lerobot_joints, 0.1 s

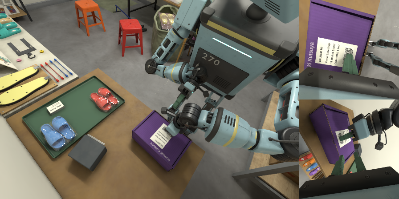R joints 45 18 -78 136 -35 -108 -26, 366 -48 942, 89 -1 -46, 46 1 89, 30. L joints 97 18 -95 94 80 -70 -14, 459 -4 870, 0 -20 -98, -100 1 -1, 0. Torso joints 461. Base. Camera 776 39 1498, -50 -30 -81, -64 75 12
{"right_j1.pos": 44.9, "right_j2.pos": 17.8, "right_j3.pos": -78.0, "right_j4.pos": 136.2, "right_j5.pos": -34.9, "right_j6.pos": -107.5, "right_j7.pos": -25.8, "right_grip.pos": 28, "left_j1.pos": 96.9, "left_j2.pos": 18.0, "left_j3.pos": -95.2, "left_j4.pos": 93.7, "left_j5.pos": 79.7, "left_j6.pos": -70.4, "left_j7.pos": -14.3, "left_grip.pos": 0, "t1.pos": 460.9, "forward.pos": 0.0, "left.pos": 0.0, "turn_left.pos": 0.0}

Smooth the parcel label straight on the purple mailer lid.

{"right_j1.pos": 45.0, "right_j2.pos": 17.8, "right_j3.pos": -77.8, "right_j4.pos": 136.1, "right_j5.pos": -34.6, "right_j6.pos": -107.4, "right_j7.pos": -25.9, "right_grip.pos": 28, "left_j1.pos": 97.1, "left_j2.pos": 17.7, "left_j3.pos": -96.5, "left_j4.pos": 92.9, "left_j5.pos": 79.8, "left_j6.pos": -69.1, "left_j7.pos": -14.5, "left_grip.pos": 0, "t1.pos": 460.2, "forward.pos": 0.0, "left.pos": -0.1, "turn_left.pos": 0.0}
